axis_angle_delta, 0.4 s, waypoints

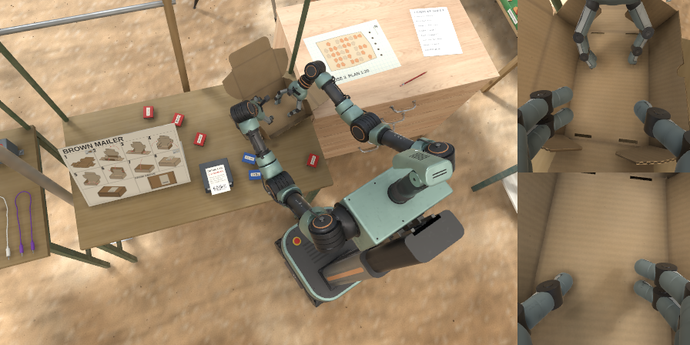R 643 -37 23, -2 56 -83, 98 15 8, 60, tips 0 -40 146, 12 38 146, -12 38 147. L 636 77 119, 15 -60 -79, -99 -8 -12, 60, tips 0 39 146, 12 -38 146, -12 -38 146. Base. Camera 40 595 1601, 24 -22 -95, -54 -84 6

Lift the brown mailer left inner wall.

right position: 0.1 0.0 -1.8; rotation: -0.23 -0.93 -0.27 1.2; gripper: 4.6; thumb: 0.0 0.8 0.0; index: 0.0 0.0 0.0; middle: 0.0 -0.5 0.0
left position: 0.8 -3.0 -8.0; rotation: 0.42 0.14 -0.90 10.8; gripper: 6.0; thumb: 0.0 0.0 0.0; index: 0.0 -0.1 0.0; middle: 0.0 0.0 0.0
base: 0.0 0.1 0.0
